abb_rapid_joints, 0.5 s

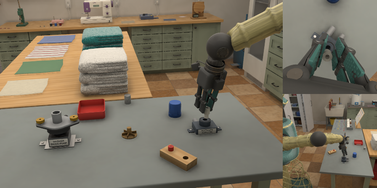R joints 119 36 49 110 91 53 63, 762 -145 101, 25 4 -97, 10 -100 -1, 21. Torso joints 695. Base. Camera -74 411 563, 86 -33 -39, -37 -93 -3
MoveAbsJ [118.6,36.4,48.5,109.5,91.1,53.3,63.3], vmax, fine, tool0;
g_MoveTo 20.6;
Set_torso [695.2];
Set_base [0.0,0.0,0.0];

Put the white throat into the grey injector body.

MoveAbsJ [117.7,35.8,48.4,108.3,91.0,52.8,62.8], vmax, fine, tool0;
g_MoveTo 10.8;
Set_base [0.1,0.0,0.0];
